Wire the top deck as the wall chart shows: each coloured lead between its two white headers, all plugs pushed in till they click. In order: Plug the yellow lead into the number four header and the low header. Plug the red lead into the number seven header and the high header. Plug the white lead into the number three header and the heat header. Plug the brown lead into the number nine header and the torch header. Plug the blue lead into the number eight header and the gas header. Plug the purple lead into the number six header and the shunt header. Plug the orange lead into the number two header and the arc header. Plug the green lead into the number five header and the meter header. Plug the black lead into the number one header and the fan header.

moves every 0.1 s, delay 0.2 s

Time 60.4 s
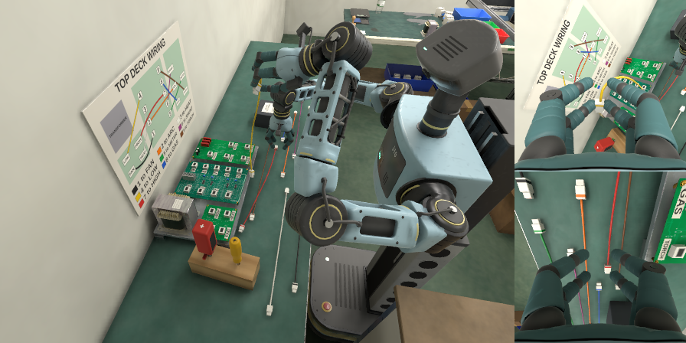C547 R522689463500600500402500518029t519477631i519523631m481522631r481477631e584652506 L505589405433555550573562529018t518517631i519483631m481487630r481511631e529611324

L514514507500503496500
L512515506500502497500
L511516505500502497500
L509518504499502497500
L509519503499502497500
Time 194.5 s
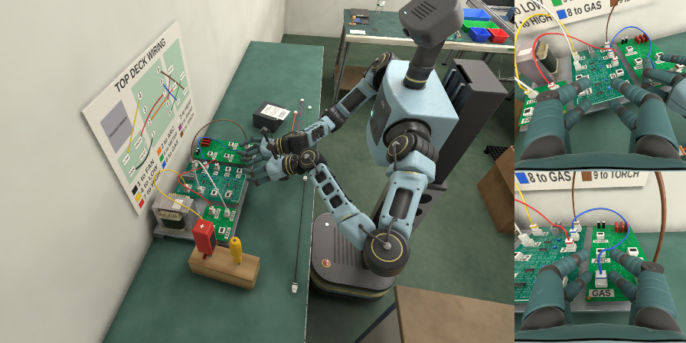C547 R487688449408534517518502598025t519479631i519521631m481521631r481480631e583686499 L495675411418549529540513591026t519521631i519479631m481479631r481521631e574651327

R513479499500499499500 L520499528489513493500
R519475500502496497500 L524499535486517490500
R525475502504492494500 L526499538483520488500
R528479511507488490500e501501520 L525499536483520489500
R529483524510483486500e502500533 L522498531486518490500
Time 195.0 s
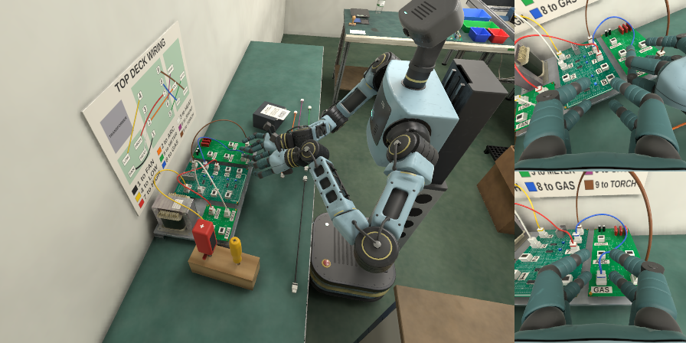C547 R492680448408536514515500599025t519479631i519521631m481521631r481479631e584687500 L503675422428561535556521580026t519521631i519479631m481479631r481521631e566656333

R527486536512480484500e502497541 L518497525489515492500
R526488542512478483500e503494544 L515496521491512493500
R525490544512478482500 L514496519492510495500
R524491544513478482500 L513496517493508495500
R524491544513478482500 L512496516493508496500
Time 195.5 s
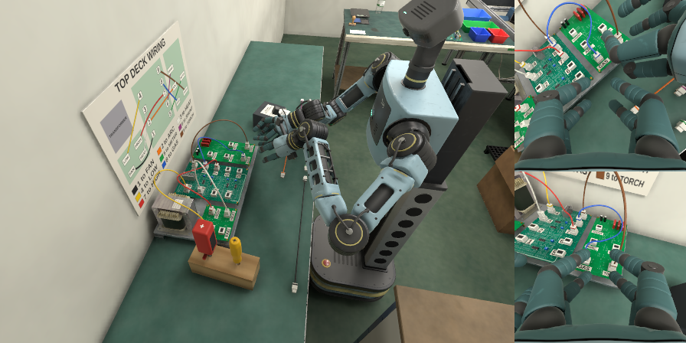C547 R504674460417555497486485598025t519479631i519521631m481521631r481479631e585686517 L511674434447576537577526559026t519521631i519479631m481479631r481521631e555658344

R524492545513478482500 L512496516494508496500
R524492545512478482500e500482535 L512497516494508496500
R524493546512478482500e499475540 L512497516493507495500
R525494546512478482500e502466547 L513497516493508495500
R526496547512479482500e507458553 L513499516493508495500
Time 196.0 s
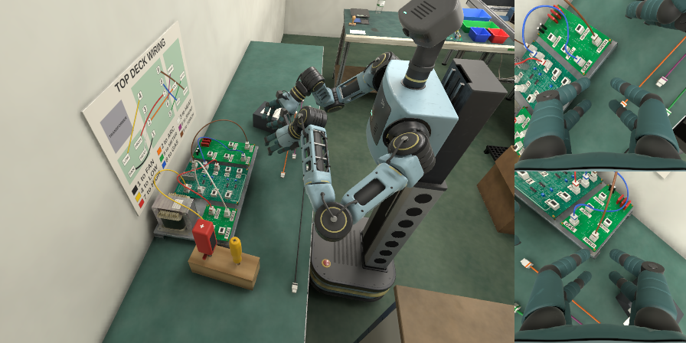C547 R515671480438577484449475582025t519479631i519521631m481521631r481479631e586679534 L517673441456583535585526546026t519521631i519479631m481479631r481521631e548657354

R527498549512480483500e515453554 L514501516493509495500
R528501551511481483500e522451551 L514503517492509495500
R528504553510482484500e531452547 L515505518492510495500
R529508555510483484500e536456540 L515508519491510494500
R529512557509484486500 L516512520491511494500
